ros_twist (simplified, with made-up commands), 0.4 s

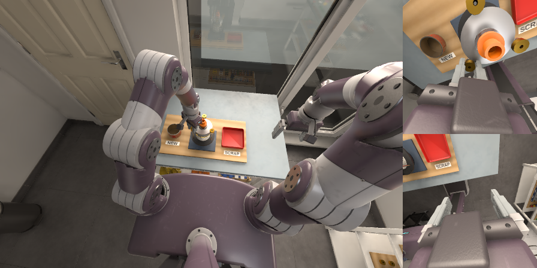R 331 -296 363, 0 0 -100, 0 -100 0, 94. L 423 105 195, 1 0 -100, -59 -81 -1, 24. Base. Head 7 60. Camera 8 6 878, 49 6 -87, 12 -99 0

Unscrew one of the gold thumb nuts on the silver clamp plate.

right_twist: {linear: {x: 0.000, y: -0.001, z: 0.000}, angular: {x: 0.00, y: 0.00, z: 0.00}}
right_gripper: {position: 0.094}
left_twist: {linear: {x: 0.002, y: 0.000, z: 0.000}, angular: {x: -0.01, y: 0.00, z: 2.21}}
left_gripper: {position: 0.000}
cmd_vel: {linear: {x: 0.000, y: 0.000}, angular: {z: 0.000}}
head: {pan: 0.00, tilt: 0.00}
